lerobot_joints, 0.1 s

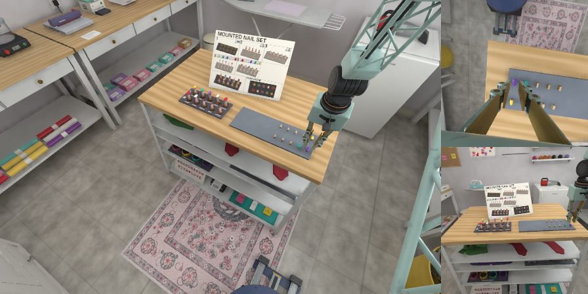R joints -17 43 116 -6 15 22, 722 195 69, 10 0 -99, -1 100 0, 26. Torso joints 217. Camera 43 248 778, 52 31 -80, 51 -86 0
{"j1.pos": -16.5, "j2.pos": 43.0, "j3.pos": 116.1, "j4.pos": -6.4, "j5.pos": 15.2, "j6.pos": 22.0, "grip.pos": 15, "t1.pos": 216.6}

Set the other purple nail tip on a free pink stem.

{"j1.pos": -16.5, "j2.pos": 44.3, "j3.pos": 116.1, "j4.pos": -7.0, "j5.pos": 14.0, "j6.pos": 22.7, "grip.pos": 15, "t1.pos": 216.5}
